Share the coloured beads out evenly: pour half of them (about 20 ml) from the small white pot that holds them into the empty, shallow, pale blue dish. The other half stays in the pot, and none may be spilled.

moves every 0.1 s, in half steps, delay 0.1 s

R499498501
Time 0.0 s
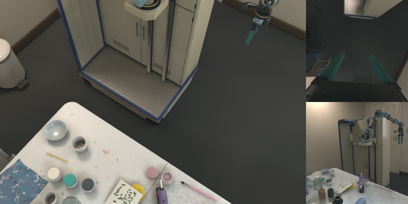C561 R623777497500600499554501584080e549667522

R494498497
R487498490501498501500
R473498481503496503500
R462500472503492506500
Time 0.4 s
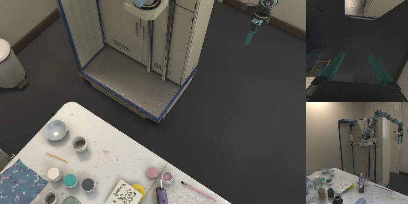C561 R621777495499600500554501584080e549667521

R447500462504490507500
R432502452506488509500
R420502446505486511500
R413504442507486513500
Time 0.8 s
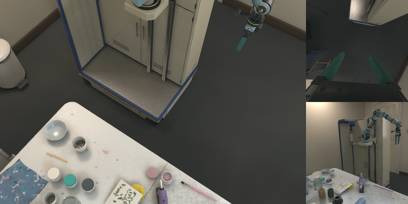C561 R608777486493600503546501589080e544666517

R409506440507486513500
R408508439505484514500
R405510442504484516500
R405512442505484514500
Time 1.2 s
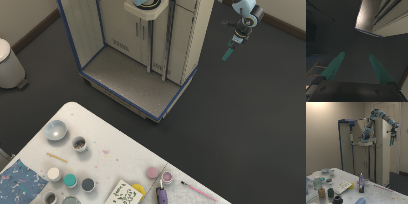C561 R588779473482598507536500593080e538666511

R405512442504484513500
R405512442503484514500
R405514445503484514500
R405516445503486514500
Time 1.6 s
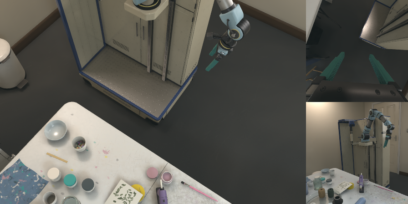C561 R567782460471595507524500597080e533666505

R405518445501486516500
R403518446501484516500
R403518446501484516500
R405520447501484516500
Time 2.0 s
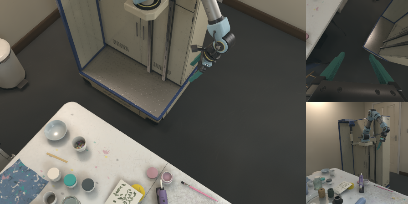C561 R546786448460591505512500599080e530668499

R405522447501484516500
R405520447500484514500
R403522449498484516500
R403524449498484516500
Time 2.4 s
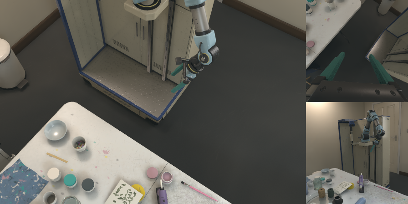C561 R525791436449586500500500600080e527672493

R405526450498484516500
R405526450497484514500
R406526452497484514500
R406528452497484514500
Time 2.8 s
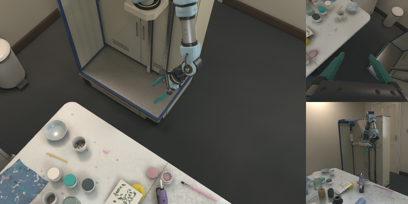C561 R503797425441580493488500599080e524677486

R406530452497484514500
R405530453495484515500
R406532452494484514500
R407532453494484514500
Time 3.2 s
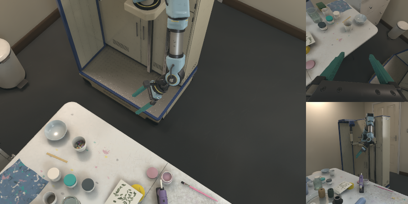C561 R482804414433573484476499597080e523684478

R407534453494484514500
R410536453494484514500
R410536453493484513500
R412538455493482513500e503566463
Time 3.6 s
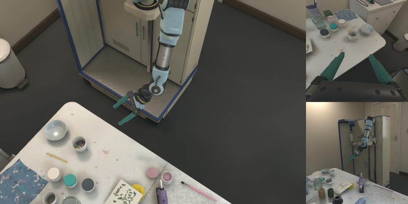C561 R462812404429565474465499594080e522695470

R412542455491482514500e505578462
R412544455491484514500
R419544456491486511500
R426544460494488508500
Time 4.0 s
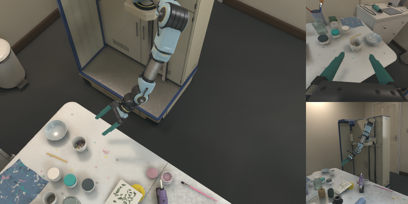C561 R442822394426556462454499589080e522712461

R438542468496492504500
R452536477496498501500
R468528484
R480520488
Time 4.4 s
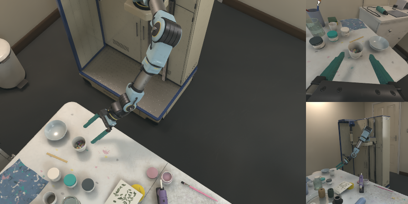C561 R429831388426553458450500587080e517727455

R490510493
hold
hold
hold
hold
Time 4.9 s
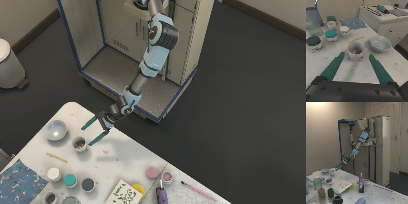C561 R427833386426553458450500587080e514730454

hold
R501496501
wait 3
R496502499
R492506494
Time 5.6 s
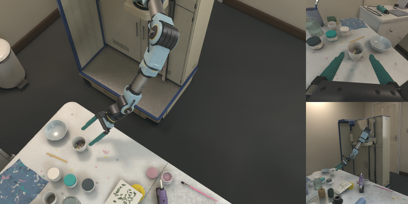C561 R428833386426553458450500587080e514730454

R483514488
R478520483
R472524480
R466526477
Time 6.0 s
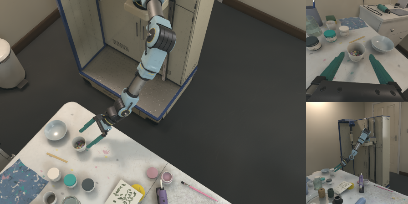C561 R424836383426553458450500587080e511734453

R466524480
R471518484
R480512488
R487508493
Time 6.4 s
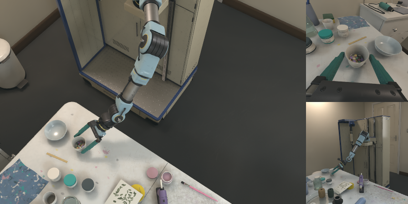C561 R417842379426553458450500587080e504741451

hold
hold
R500498500500500500495
hold
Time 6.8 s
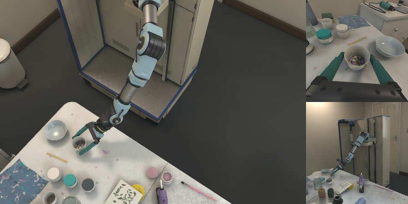C561 R416843378427553458450500587080e502743451

R499498501500500500495
hold
R501498501500500500495
hold
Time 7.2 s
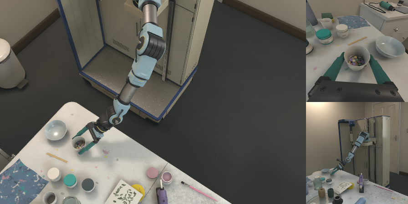C561 R416843378427553458450500587071e502743451

R500498500500500500495
hold
R499498501500500500495
hold
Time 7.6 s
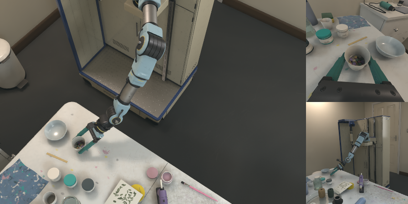C561 R416843378427553458450500587063e501743451

R500498503500500500495
R501498501500500500504
hold
hold
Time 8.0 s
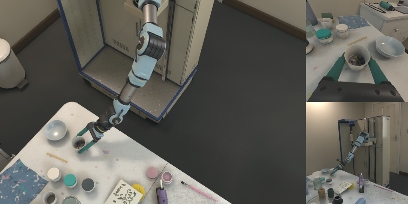C561 R416843378427553458450500587062e502743451

hold
R499488501
R499476501
R499462501500502494500
R497454506499504487500
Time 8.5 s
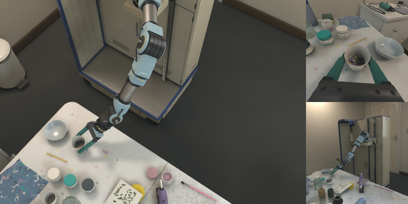C561 R416841378427553458450500587062e502741451

R491458511499508479500
R491470511499510470500
R487476512498512466500
R486480514498512466500
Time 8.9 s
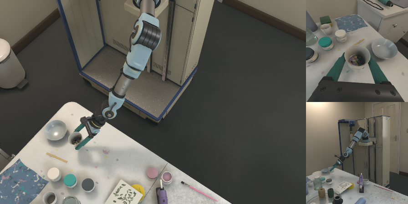C561 R414833379433564461456508589062e495727453

R484486515498512466500
R483490514495512466500
R480492517494512465500
R478494518494512465500
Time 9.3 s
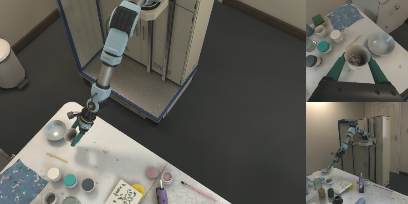C561 R411831382448578465468520593062e472715459

R477496517492512466500
R477500517492510466500
R476500518491510464500
R476500518489512466500
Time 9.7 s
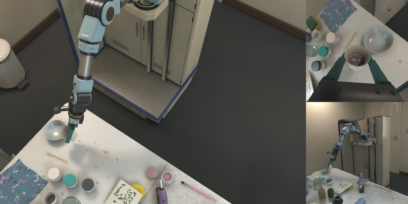C561 R407830385466587465483531594062e448712470

R477500517489512466500
R479500512489512466500
R479500512488512467500
R484500510486512469500
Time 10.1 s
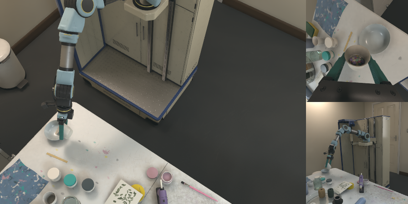C561 R402831388486591460502540592062e427717484

R487498507485512467500
R489500505485512467500
R489498503485512470500
R493498501485510473500
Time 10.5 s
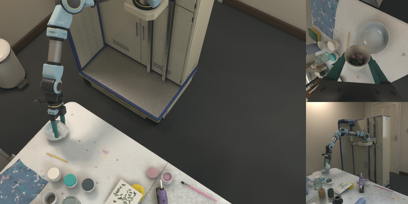C561 R399831390504587452521547586062e414727496

R494498503485508476500e471538536
R494498503489508480500
R497496500493506487500
R499496501494502491500e493512510
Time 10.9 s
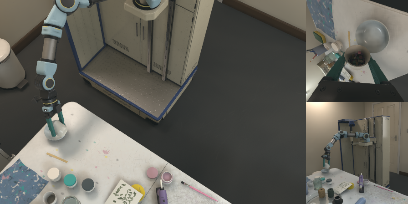C561 R397831390515581443536549579062e407736503

hold
R501498501499500499500
hold
hold
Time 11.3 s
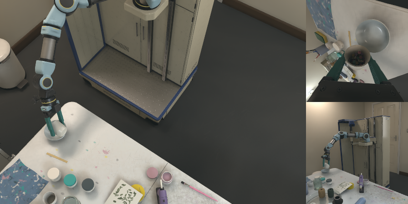C561 R397831390518578441539550578062e406737505

R497498503
R481500515494500491500e491512514
R466500528490500484500e490510518
R460496530489500483500e493506510
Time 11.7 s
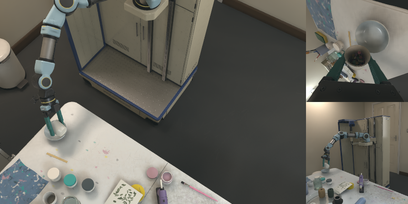C561 R395831391520577440540550577062e406738506

R503496500496500496500e517470472
R551502470507500513500
R527500485504500507500
R466494522495500489500e487520515
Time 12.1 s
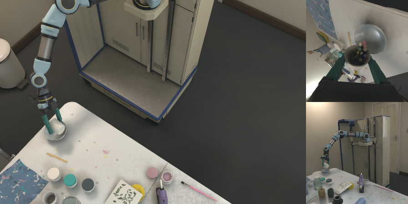C561 R396831391522575438541550576062e409733501

R479496515496500493500e500500500
R541502477507500513500
R551504470510500516500
R520500489504500507500
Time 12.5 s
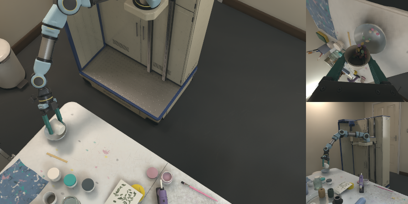C561 R396832391522576438541550576062e411731498

hold
R501496501500500500500
hold
R501498501
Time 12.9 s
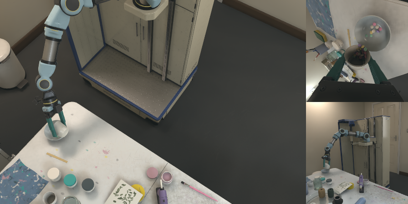C561 R398832390519578440540550577062e413728496

hold
R499498501
R474494517494500491500
R448492533489500483500
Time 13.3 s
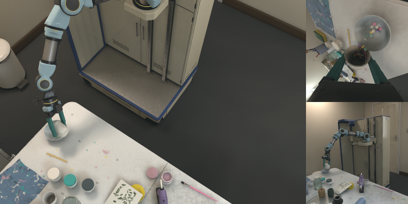C561 R398832390519578440540550577062e413728496

R479496515496500493500e491510511
R534502481507500510500e532468461
R521498488504500507500e517480478
R464494523493500490500e478524524
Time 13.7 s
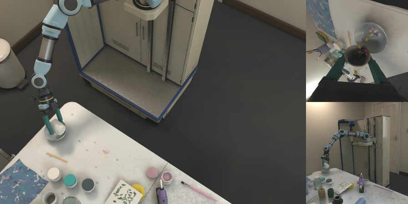C561 R396832391522576439541550576062e412730497

R479496515496500493500e486516517
R537502478505500511500
R550502471510500516500
R520498489504500507500
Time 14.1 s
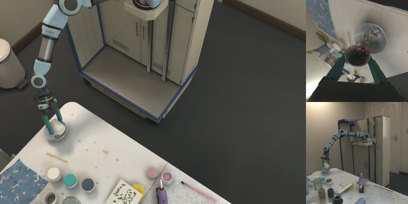C561 R396832391521576439541550576062e412730497

hold
R501498501
hold
hold
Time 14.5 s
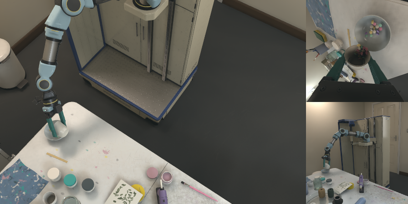C561 R398832390519578440540550577062e414728495

hold
R467494521493500490500
R444490534488500481500
R486496511497500494500
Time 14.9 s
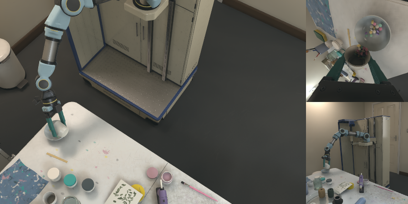C561 R396832391521576439541550576062e412729497

R544504474508500514500
R546502473508500514500
R511498495503502506500
R501498501
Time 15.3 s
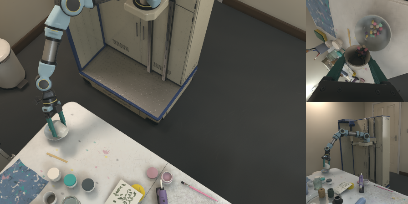C561 R398832390519577440540550577062e414728495

hold
R503498500
hold
hold
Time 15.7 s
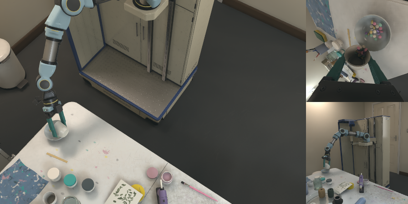C561 R399832390519578440540550577062e414728495

hold
hold
R501498501503498503500
R501498501504498507500
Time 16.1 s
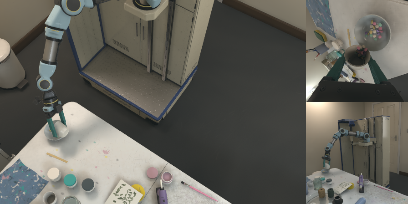C561 R399832390519578440540550577062e414728495

R503498500507496510500
R506500500508494514500
R508500500510492519500
R508500500512490524500
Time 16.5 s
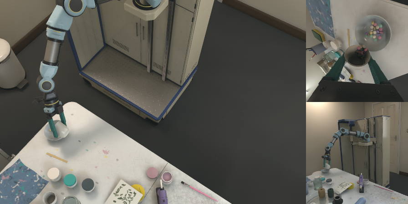C561 R399832390515581444533549580062e418725492

R510500502515490527500
R511498500515490530500
R513500499515488533500
R514500495514488531500
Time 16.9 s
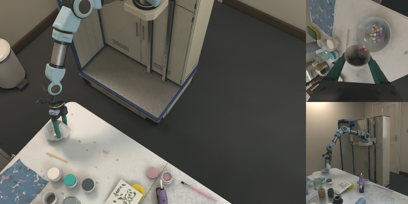C561 R401832390502588453517546587062e428717483

R517498492512490533500
R519500493512490533500
R521498490512488533500
R521498490512488533500
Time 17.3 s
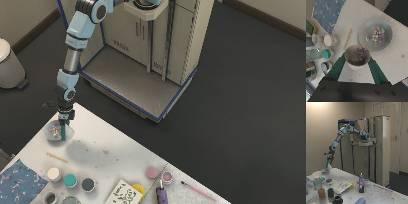C561 R404832388484590461499540592062e444713472

R521498488511488534500
R521500488508488534500
R523500486508490534500
R520500486508490534500
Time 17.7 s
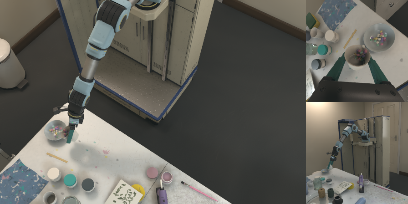C561 R408832385465587465480530593062e466713462

R519502488506488535500
R517504489505488534500
R516508490505490534500
R513512490504490535500
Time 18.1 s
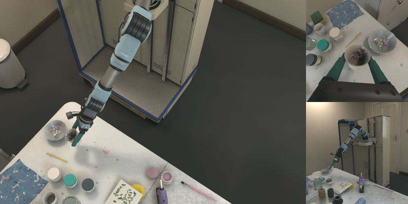C561 R412831382447577464466519592062e490722454

R510514490502490534500
R507516493502490534500
R506522494501490530500
R506526494501492524500
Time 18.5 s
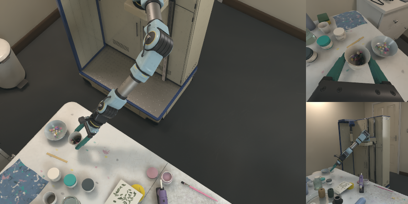C561 R415834379432563461455506589062e511742452

R503530497501494516500
R503532500500496508500
R500526503
R500518503
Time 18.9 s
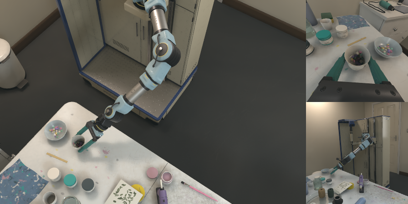C561 R416840378427554458450500587062e519759454

R499508501
hold
hold
hold
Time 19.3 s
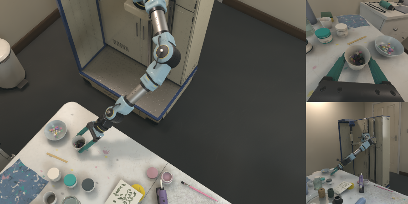C561 R416842378427553457450500586062e520762455

R500508503500500500518
hold
R499506501
hold
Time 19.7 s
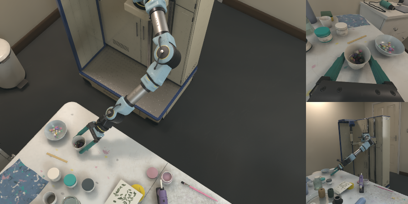C561 R416843378426553457450500586073e520763455

hold
hold
R504494504
R513490507
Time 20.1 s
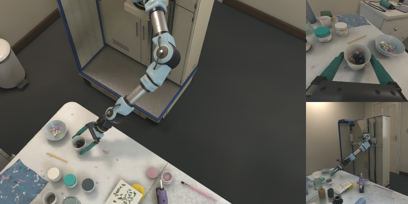C561 R416843378426553457450500586080e520763455

R524480513
R534468520
R543456525
R550442529
